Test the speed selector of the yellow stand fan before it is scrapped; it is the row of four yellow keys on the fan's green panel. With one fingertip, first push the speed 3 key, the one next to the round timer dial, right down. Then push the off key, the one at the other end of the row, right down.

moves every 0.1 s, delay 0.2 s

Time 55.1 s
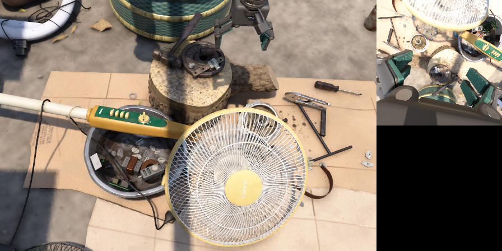C559 R551692427500600500400500499112e452572459

hold
R492502499499500501500
R480505497497501502500
R466509495494502502500
R456511494492502503500
R451513493492502504500
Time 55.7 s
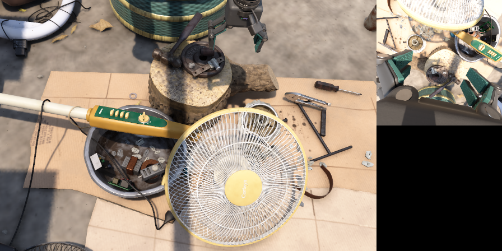C559 R545693426498600497400498500112e450571460

R451514493492503504500
R451515493492503504500
R451515492492502504500
R451516492492502504500
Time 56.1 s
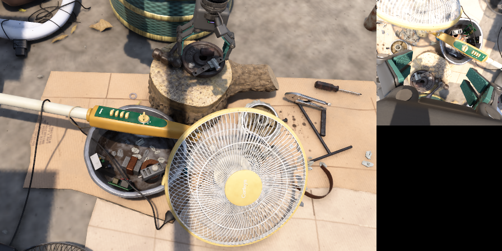C559 R523699424493599484400493504112e440566461

R452517492492503504500
R452518492491503505500
R452519491491503505500
R454520492492503504500
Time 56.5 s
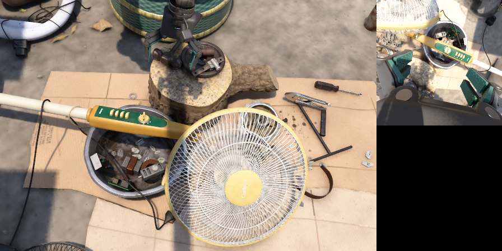C559 R502707421486595473401488509112e432564463

R454521491492502504500
R455524490492502504500
R457526490491503504500e485522498
R459528490491503504500e485526498
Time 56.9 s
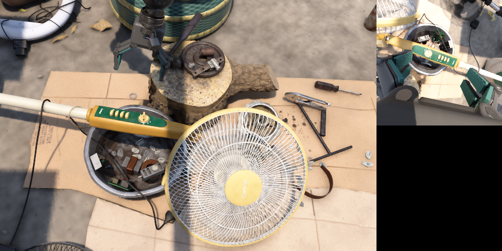C559 R481716417479590462402483514112e426566463

R462532489491502504500e489531497
R468533488492502504500e495533496
R477533489494502503500e499533496
R485528491496502503500e500530497
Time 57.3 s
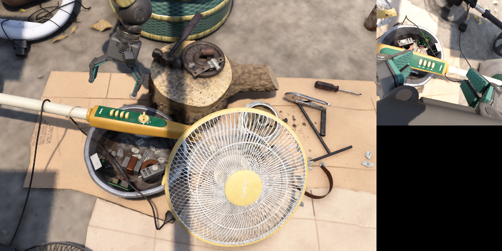C559 R462731412472583451404480521112e419581462

R493522494497501502500e502521498
R498513497
hold
hold
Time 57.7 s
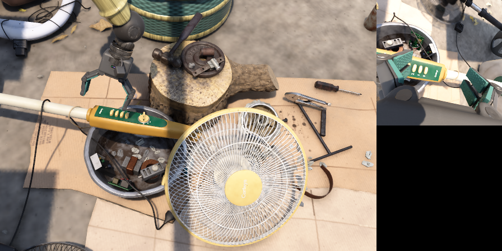C559 R458741409469580448405478523112e419589461

hold
R501501499
R502508495
R503515492
R502517493
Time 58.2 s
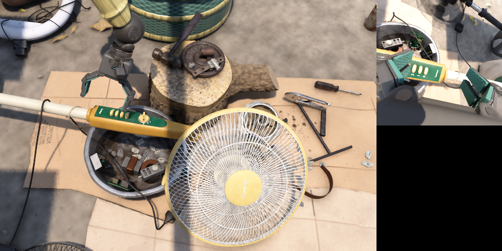C559 R458741409469580448405478523112e420591461

R501514496
R500511497
R500509497
hold
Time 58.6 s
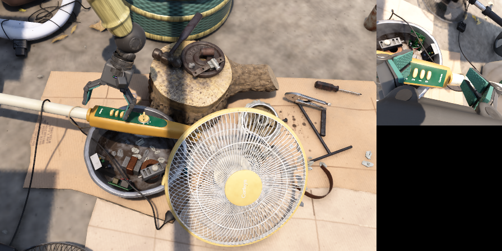C559 R458749406469580448405478523112e423598460

R499502500
hold
hold
R499493502
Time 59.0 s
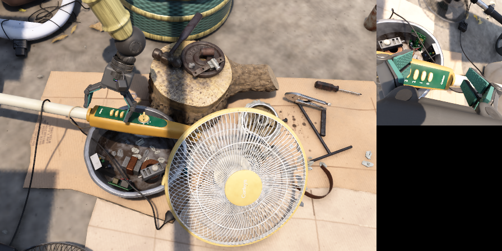C559 R459750406469580448405479523112e423598460

R497486504
R489484506e487486503
R480487507e479489505
R474496505e480494505
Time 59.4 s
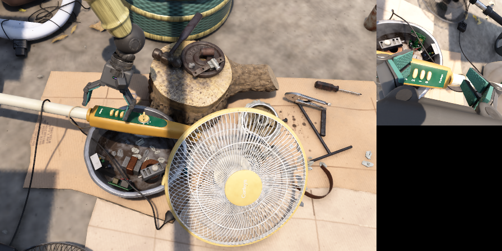C559 R457746407469580448405478523112e420594461

R473505503e482499505
R482510500
R492513498
R499512497
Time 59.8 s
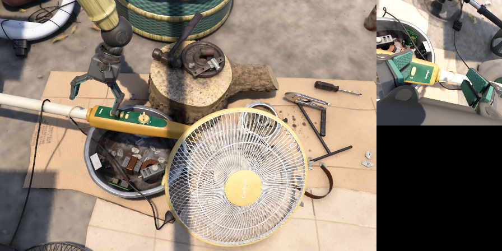C559 R446746409469580448405478523112e413594463

R500510498
hold
hold
hold
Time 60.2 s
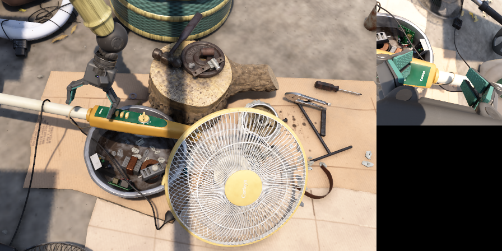C559 R446750408469580448405478523112e414597463

R499494502
R500484504
R501471507
R502462510e489469505
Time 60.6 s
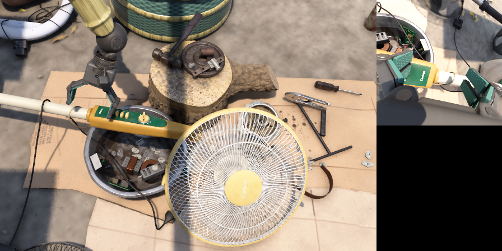C559 R446749408469580448405479523112e413596463

R501457511e487465507
R500458510
R502464509
R501471507
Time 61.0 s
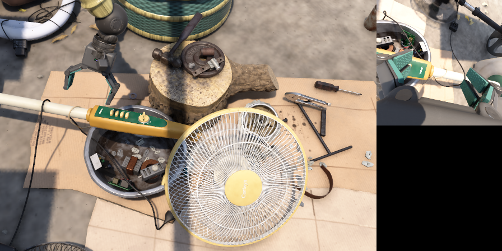C559 R446734412469579448405478523112e409583465

R500484504
hold
hold
hold
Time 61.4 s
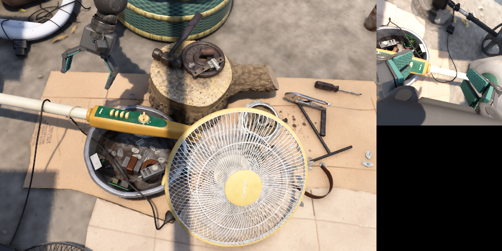C559 R447722415469580448405478523112e407572467

hold
hold
hold
hold
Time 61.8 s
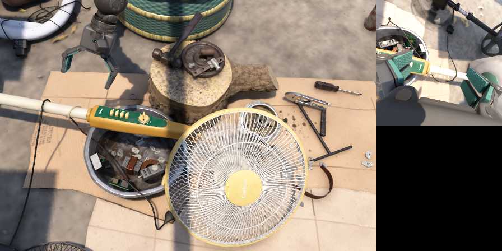C559 R447722415469580448405478523112e408572467

hold
hold
hold
hold
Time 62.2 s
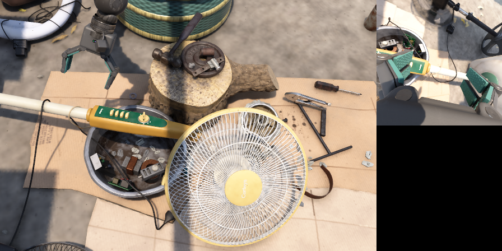C559 R447722415469580448405478523112e408572467

done
